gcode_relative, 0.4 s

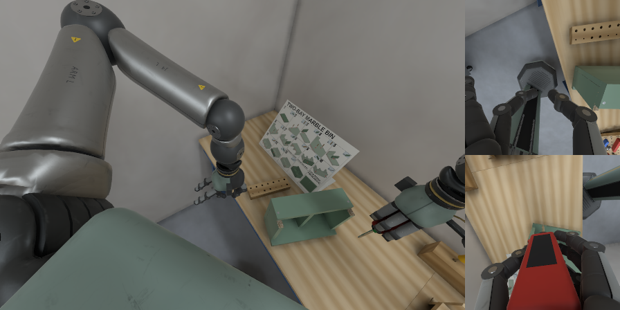R 430 -266 325, -1 1 -100, -76 65 2, 36, tips 0 -24 144, 23 27 147, 0 29 146, -23 8 142. L 351 155 259, 0 0 -100, 50 -86 -1, 16, tips 0 18 145, 23 -103 129, 0 -16 147, -23 -102 129. Base. Camera 124 32 775, 57 28 -77, 43 -90 0

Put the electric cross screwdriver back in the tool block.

T1 G91 G1 X14.7 Y-102.8 Z-16.1 A0.2 B0.1 C-1.2 S20.4
T2 G91 G1 X-0.1 Y-0.3 Z0.1 A0.0 B0.0 C0.0 S16.0
